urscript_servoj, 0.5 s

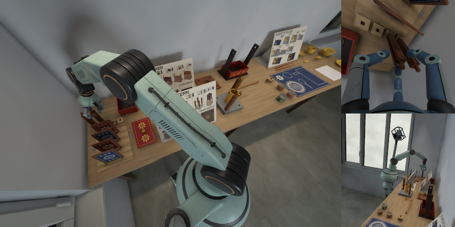R joints -26 49 65 15 53 -62, 581 355 985, 5 29 -95, 17 94 30, 43, tips 0 -30 147, 26 15 147, -26 15 147. Torso joints 311. Base. Head -32 57. Camera 28 173 1550, 46 -29 -84, -53 -85 0
servoj([-0.4557, 0.8488, 1.1312, 0.2620, 0.9239, -1.0822])
rq_move(177)
set_thumb([0.000, -0.030, 0.147])
set_index([0.026, 0.015, 0.147])
set_middle([-0.026, 0.015, 0.147])
set_torso([0.311])
set_base([0.000, 0.000, 0.0000])
set_head([-0.5590, 1.0002])

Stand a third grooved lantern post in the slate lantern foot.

servoj([-0.4553, 0.8484, 1.1316, 0.2620, 0.9225, -1.0826])
rq_move(220)
set_thumb([0.000, -0.016, 0.147])
set_index([0.015, 0.009, 0.148])
set_middle([-0.016, 0.009, 0.149])
set_head([-0.5573, 0.9990])
